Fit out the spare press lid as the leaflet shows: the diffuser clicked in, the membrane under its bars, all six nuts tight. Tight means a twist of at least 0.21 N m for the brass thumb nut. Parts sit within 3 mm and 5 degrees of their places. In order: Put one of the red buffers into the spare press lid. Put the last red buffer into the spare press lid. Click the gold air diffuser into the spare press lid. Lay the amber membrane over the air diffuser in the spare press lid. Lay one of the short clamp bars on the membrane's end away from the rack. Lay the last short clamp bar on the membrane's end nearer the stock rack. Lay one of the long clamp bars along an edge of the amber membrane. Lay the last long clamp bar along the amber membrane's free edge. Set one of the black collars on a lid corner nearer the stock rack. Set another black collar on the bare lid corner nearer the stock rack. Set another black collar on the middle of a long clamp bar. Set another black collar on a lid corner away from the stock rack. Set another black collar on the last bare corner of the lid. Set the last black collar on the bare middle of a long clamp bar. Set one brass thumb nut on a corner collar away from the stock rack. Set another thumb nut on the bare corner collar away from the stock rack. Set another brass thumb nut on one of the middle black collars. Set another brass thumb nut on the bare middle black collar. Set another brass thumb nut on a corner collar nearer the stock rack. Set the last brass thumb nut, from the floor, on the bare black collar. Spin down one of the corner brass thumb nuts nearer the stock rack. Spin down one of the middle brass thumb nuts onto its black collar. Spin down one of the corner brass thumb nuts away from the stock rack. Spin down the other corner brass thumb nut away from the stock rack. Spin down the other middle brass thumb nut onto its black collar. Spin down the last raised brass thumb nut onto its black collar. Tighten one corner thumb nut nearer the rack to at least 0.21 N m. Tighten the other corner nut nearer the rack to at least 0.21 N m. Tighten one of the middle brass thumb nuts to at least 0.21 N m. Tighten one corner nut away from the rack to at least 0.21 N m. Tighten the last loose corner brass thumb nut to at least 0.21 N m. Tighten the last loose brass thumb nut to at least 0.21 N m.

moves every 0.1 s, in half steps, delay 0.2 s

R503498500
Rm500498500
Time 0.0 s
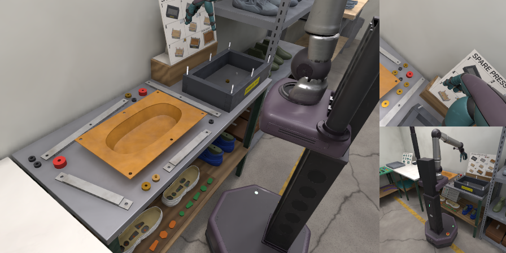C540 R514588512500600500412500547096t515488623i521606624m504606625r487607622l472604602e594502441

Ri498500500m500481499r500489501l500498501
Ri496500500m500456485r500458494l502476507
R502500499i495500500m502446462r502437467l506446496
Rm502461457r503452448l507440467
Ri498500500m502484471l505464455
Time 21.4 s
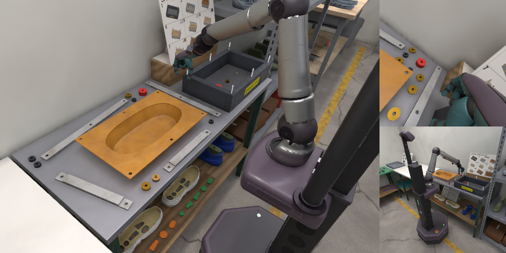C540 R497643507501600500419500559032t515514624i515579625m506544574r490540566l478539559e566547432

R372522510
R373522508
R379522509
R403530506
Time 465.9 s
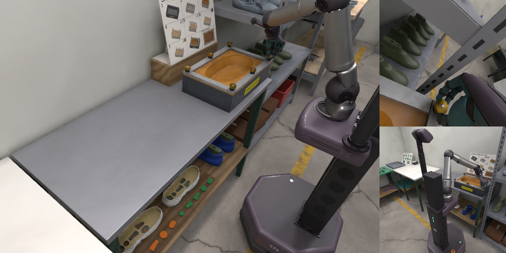C540 R612641568500600500572500570018t508528623i524561625m503563625r490543556l478542551e615547472

Rt517536485i497482493m502482491
Rt509517496i499492497m501492497
R500496500t500499500i500501500m500501500
Rt500498500i500502500m499502500
R500496500t501496500i500504500m499504500
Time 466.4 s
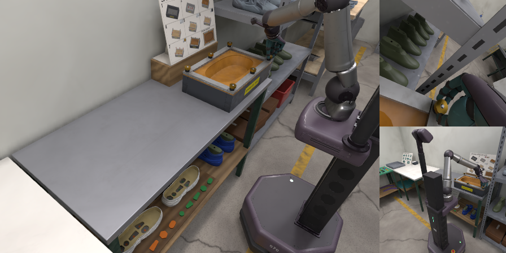C540 R612641568500600500572500570020t508528623i523562625m503563625r490543556l478542551e615547472

R502496499t504491500i500510500m501510500r500499502l500499501
R502496499t506492501i500510500m503511500r500500504l501498505
Rt505496501m503505500r500499504l500499504
R503498500t503500501i500502500m502500500r500498506l500500504
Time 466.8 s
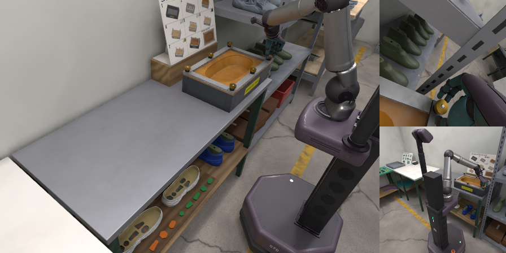C540 R612640568500600500572500569035t510521624i523570625m503572625r490543557l478541551e616547472

Rt502502500m501498500r500498505l501499504
Rm501499500r500499504l501499504
hold
R502498499t501501500i500499500m501499500r500500502
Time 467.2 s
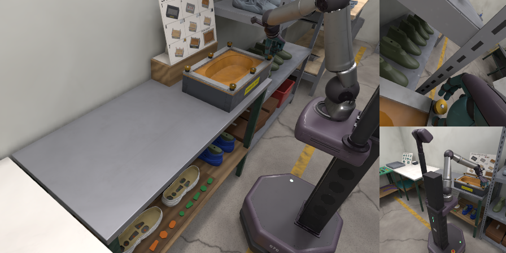C540 R612640568500600500572501569039t514519624i523574625m506574625r490541564l478539557e616547472

R499484496500496500500t501504500m500498500r500500501
R497466490500490500500t500501500m500499500l500500501
R490462482500480500500
R484474472500468500500
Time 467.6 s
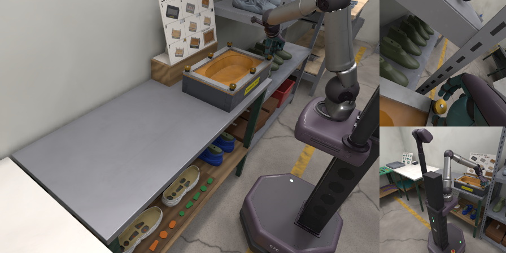C540 R611639568500600500571500570036t515522624i523573625m506572625r490540566l479539559e616547471

R477488464500460500500t500499500
R475496461500456500500
R475496461500454500500
R475496461501454502500
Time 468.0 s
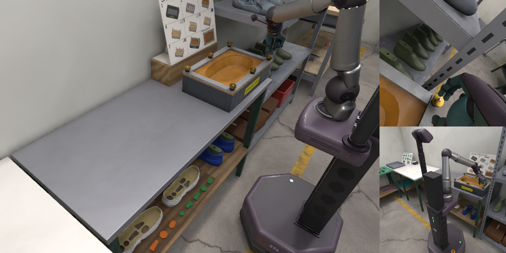C540 R608634563500600500557500582037t515521624i523573625m506572625r490540566l478539560e625543467

R475494461501456502500
R475494461500456500500
R475496461500456500500
R475498461498454501500
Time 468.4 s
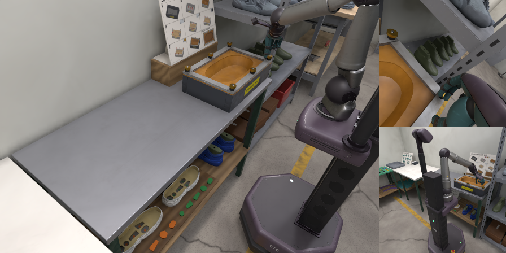C540 R603634556500600500532500595037t515521624i523573625m506572625r490540566l478539560e638539464

R475498461498454501500
R475498461500456500500
R475500461500456500500
R475500461500456500500
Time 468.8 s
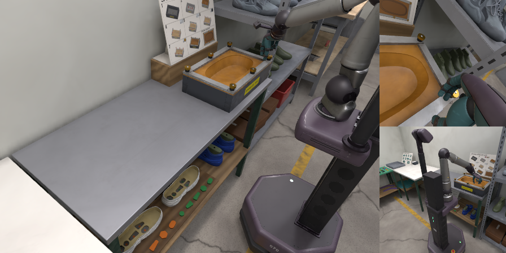C540 R598633549500600499504501600037t515521624i523573625m506572625r490540566l478539560e650538464

R475502461501454502500
R475502461500454503500
R475504461498456501500
R475504461500456500500
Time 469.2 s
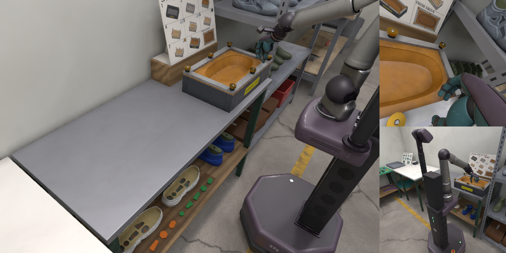C540 R594634542500600500477500597037t515521624i523573625m506572625r490540566l478539560e659538465

R473504462500456500500e533506514
R475504461500454500500e534506518
R476506463498456501500
R476506463498456501500
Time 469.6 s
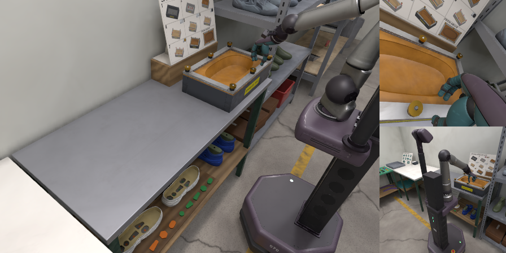C540 R589634536500600500451500587037t515521624i523573625m506572625r490540566l478539560e665539466

R477504467498460501500
R481504472500466500500
R489504481500478500500
hold
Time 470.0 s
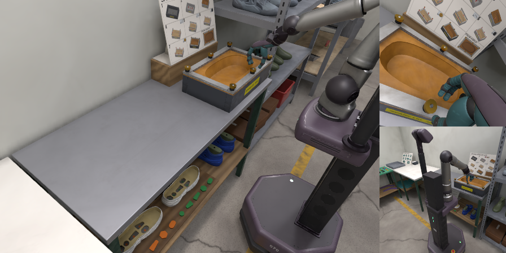C540 R584635529500600500430500572037t515521624i523573625m506572625r490540566l478539560e670539470

hold
hold
R499502498
R497508500
R497516500
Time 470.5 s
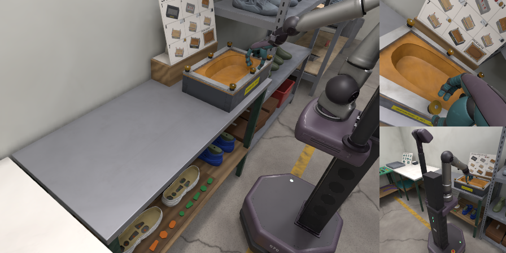C540 R583636527500600500425500567037t515521624i523573625m506572625r490540566l478539560e671540472

R500522500
R500520500
R500516500t500505500i500496500m500495500
R500508500501502502500
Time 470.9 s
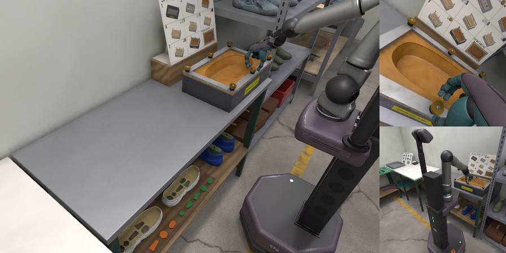C540 R582638527500600499425501567037t515521624i523573625m506572625r490540566l478539560e668539471

R503504500501504502500t500505500i500496500m500495500
R503502500500506500500t500499500i500496500m500495500
R503500500500508500500t500499500i500496500m500495500
R500500500500508500500i500496500m500495500
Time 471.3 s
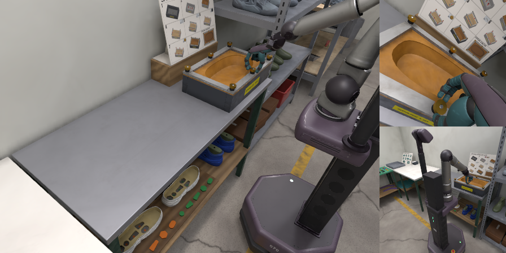C540 R582640527500600500426500567029t515524624i523569625m506567625r490540566l478539560e665539470

R500500500500508500500i500496500m500500499
R502500499500506500500i500496500m500501499
R502500499500510500500i500495500
R502500499500526500500t501509498i500497499m500495499l501500499
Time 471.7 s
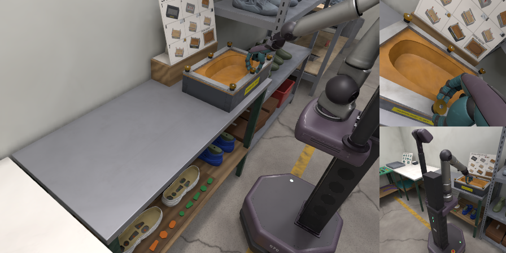C540 R582640527500600500429500571026t515523624i523564625m506564626r490540566l478539560e664538469

R502500499499544498500t502525493i498490496m499488496r500500497l501500498
R502500499500556500500t504537486i497483493m499482492l501500497
R501498502500562500500t504530489i498485494m499485493r500500497
R501498502501564502500t504526491i498486495m500486494r500500497l501500497
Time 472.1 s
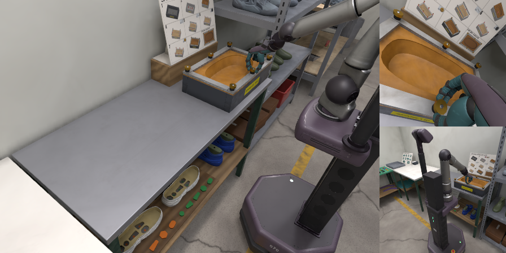C540 R582641527500600500440500580022t514526624i524562625m506564625r490540565l479539559e661538467

R500498500500564500500r500500497
R500498500500564500500r500500497l500500498
R500498500500562500500t505526491i498487495r500501497l500500498
R500498500500562500500l500501498
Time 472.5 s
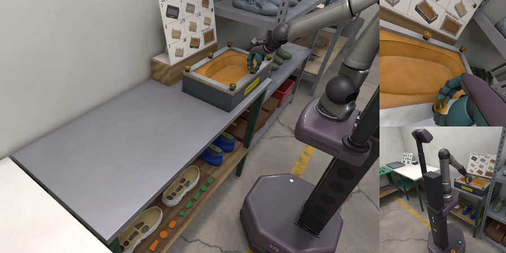C540 R582641527500600500474500597021t514527624i524562625m506564625r490540561l479539555e655538464

R500498500500562500500t505528490i498486495m499484493r500501497l500501498
R502500499500564500500t504531488i497485495m499482492
R502498499500562500500t504531487i497485494m499482491r500501498l500501499
R502498499500562500500t504534485i497484493m499480490l500501499e428516477
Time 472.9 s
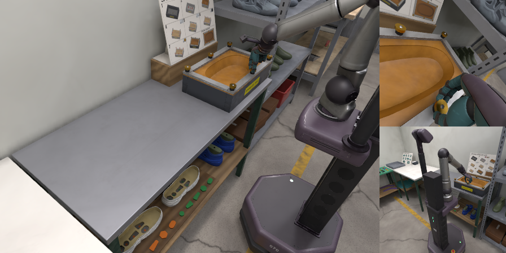C540 R582641528500600500512500599019t515528624i524561625m506564625r490541558l479540553e644539462

R502498499498562501500t504535484i497483492m499479489r499501499l500501499
R503498497498564501500r499501499
R503498497497562500500t503534485
R503498497499562498500
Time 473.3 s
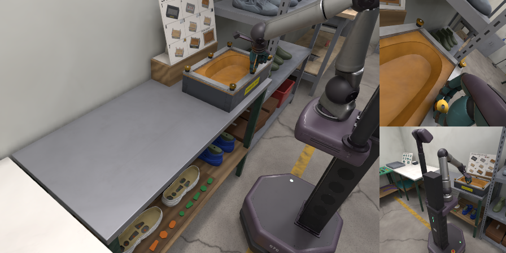C540 R582641528500600500549500587018t516529623i523561625m505564625r490542556l478541551e632541458

R502498496499560498500
R502498496498542501500
hold
R502498496498506501500
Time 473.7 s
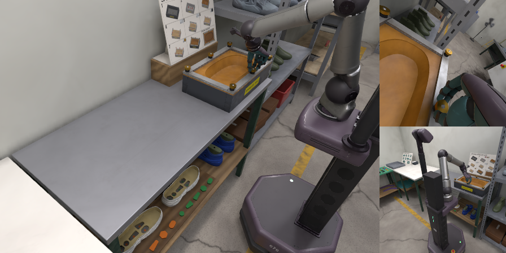C540 R582641528500600500578500563018t515530623i522561625m505564625r490543556l478541551e620545457

hold
hold
Rt502525491i499487496m500482492
R500496494t501509498i500495499m500494498
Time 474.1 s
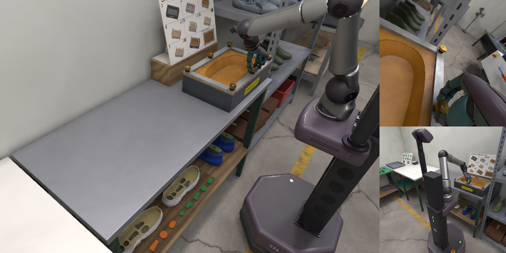C540 R582641528500600500583500556018t514530623i522561624m505565625r490543556l478541551e617547457

Rt500499500i500501500m500501500
R502494496t500497500i499503500m500503500
Rt500495500i499504500m500504500
Rt500490500i499509499m501508499r500499504l500499504
R503496500t500493500i500510499r500499503l500499503
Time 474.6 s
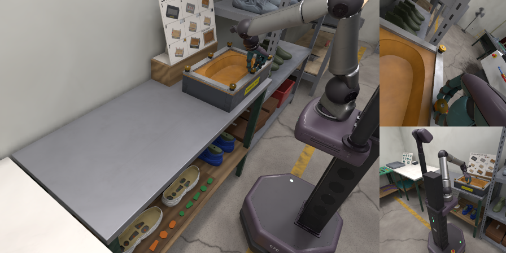C540 R582640528500600500583500555025t515527624i523566625m504569626r490543556l478541551e617547457

Rt500496501i501507500m501503500r500498506l501498506
Ri501501501m501499500r500499504l501500503
Rl500501503
Rr500500502l500500502
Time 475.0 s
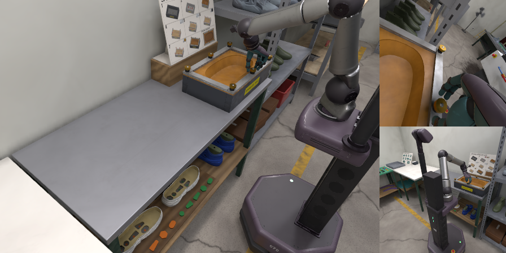C540 R582640527500600500583500556041t514520624i523576625m506575625r490541561l478539556e618546457

Rr500500502
Rr500500502
Rr500500502l501500501
R504500502
Rl501499501
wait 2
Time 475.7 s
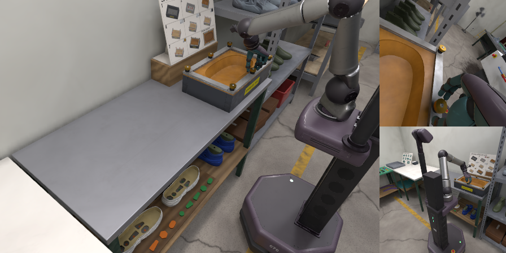C540 R582640528500600500583500556039t514520625i523574626m506574625r490540565l479540559e618546457

R506498500
R510498499500494500500
R509498498500464500500
R507498499500432500500
R504498499500408500500
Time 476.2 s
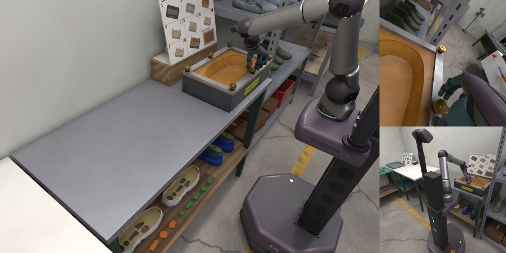C540 R582640528500600500583500556039t514520625i523574626m506574625r490540566l479539560e618546457

R503498500501398502500
R502500499501396502500
R503500497501402502500
R503500497501432502500
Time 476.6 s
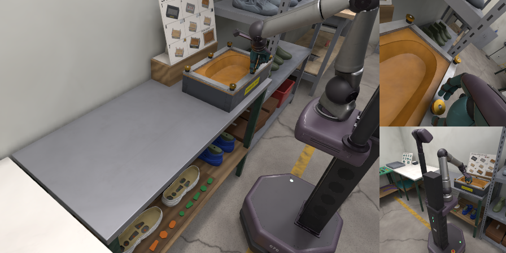C540 R583640528500600499547500588039t514520625i523574626m506574625r490540566l479539560e634541458

R502498499501464502500
hold
R500500500500498500500
hold
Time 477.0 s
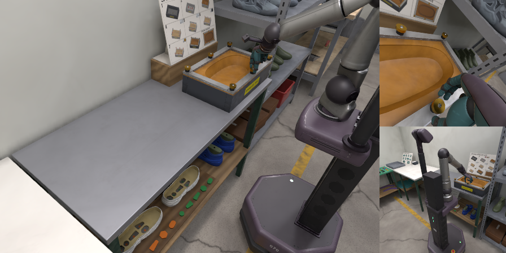C540 R583640527500600500503500600039t514519625i523574626m506574625r490540566l479539560e649538463

hold
R501502502
R501504504t501506500i500494500m500495500
R501504504500504500500
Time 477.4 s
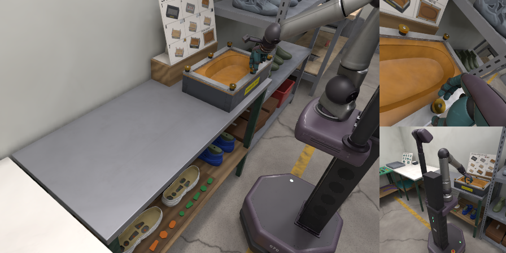C540 R583640527500600500502500600039t514519625i523574626m506574625r490540566l479539560e649538463

R501502502500506500500t500506500i500494500m500495500
R501500502500506500500t500501500i500494500m500495500
R501500502500506500500i500494500m500495500
R501500502500508500500i500494500m500495500
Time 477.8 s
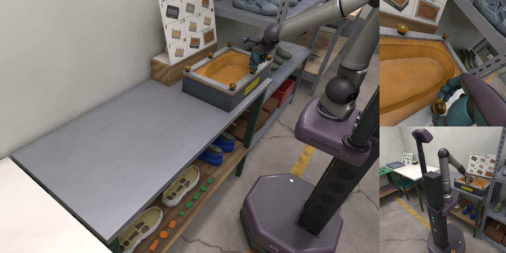C540 R583640528500600500504500600029t515524625i523568626m506569625r490540566l479539560e647538462

R503500500500508500500i500494500m500495500
R503500500500508500500i500499499m500495500
R502500499500510500500t501510498i499495498m500497499
R502500499500524500500t502526492i498488495m500491495r500500498l500500498
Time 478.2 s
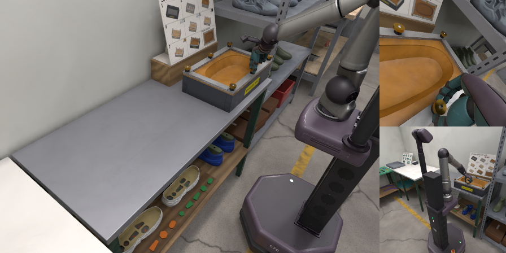C540 R583640528500600500508500600025t515523625i524562626m506563626r490540566l479539560e646538462

R502500499500540500500t504538485i497481493m499484492r500500497
R503500500500550500500t505540482i497478491m499481490l501500497
R503498500500556500500r500500497l501501497
R503498500498556501500t507539483i495481492m498480490r500500497
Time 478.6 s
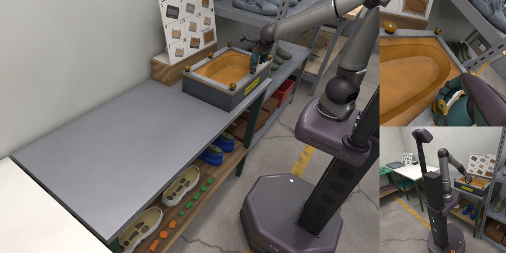C540 R583641528500600500521500598020t514526624i524561625m506563625r490540564l479539558e641539461

R501498502498556501500t509539482i493484493m497479489r500500497l500500498
R503498500500556500500t512539483r500501497l500500498
R503498500500554500500
R503498500499538498500t515538483m495477488r500501497l500501498
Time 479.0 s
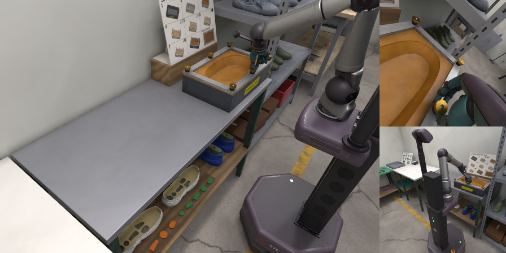C540 R583641528499600500552500585018t509528623i526557625m506564625r490540561l479540555e631541458

Rt517538483i494484493l500501498
hold
Rt516538482i495481491m506483491r500501499l500501499
hold
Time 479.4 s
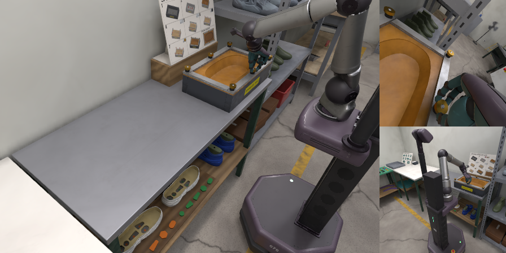C540 R582641528500600500572500570015t509529623i525558625m499560624r490541557l478540552e623544457

R504498502500504500500
R501498504501514502500t509537483i491480491r500501499l500501499
R501498504501526502500i490479490
R500498506500536500500
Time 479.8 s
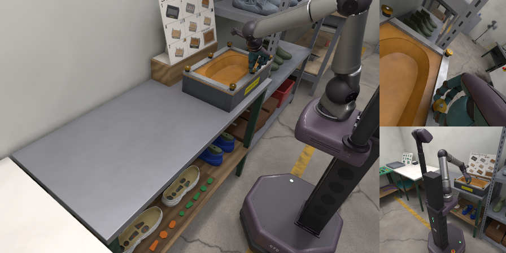C540 R583641527500600500572500569015t515529624i530557625m504561624r490542556l478541551e623544457

R501500504498536501500
R503500500498526501500t513538483i496478490m501480490
hold
R503498500500506500500
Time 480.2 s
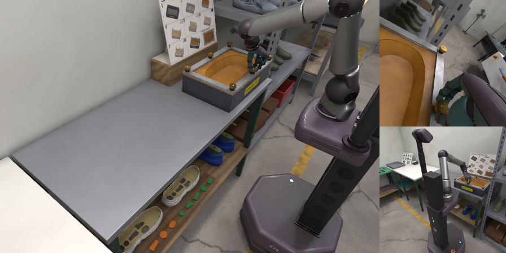C540 R582641528500600500584500555018t511528624i523560626m504563625r490543556l478542551e618546457

Rt514538482i491478489
R501498504
Rt511529490i492481491m503484492
Rt504511498i501491497m502494498
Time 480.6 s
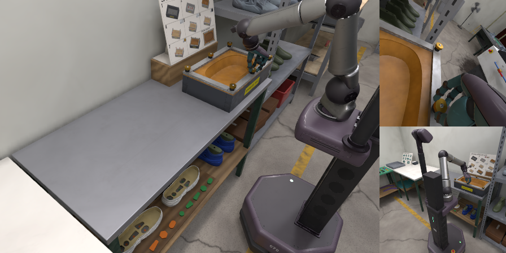C540 R583641528500600500587500550015t512529624i528558625m502561624r490543556l478542551e616547458

R504498499t501500500i505498499m501500500
R503496500t501498499i505501499m500503499
Rt501496499i503504499m499505499
Rt502490500i501516500m501514500r500499504l501498503
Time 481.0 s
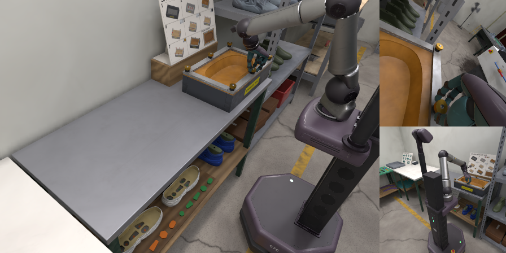C540 R583640528500600500587500550018t512527624i528558625m501562625r490543556l478542551e616547458

R503496500t502492501i499514501m503513501r500499503l501497505
Rt502497501i496509501m504505501r500498506l500499503
Ri496502500m503499500r500499504l500499505
Rt501502500i496500500m502498500
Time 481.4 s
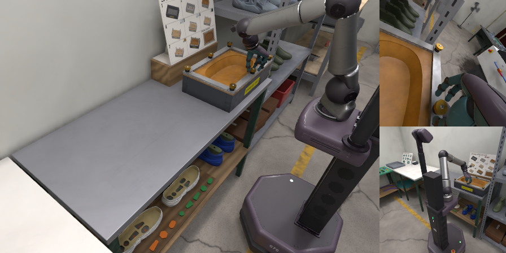C540 R583640528500600500587500550040t514518624i530572625m502575625r490542559l478540554e616547458

Rr500500502l501499504
Rr500500502
Ri499500500r500500502
R506498500r500500502
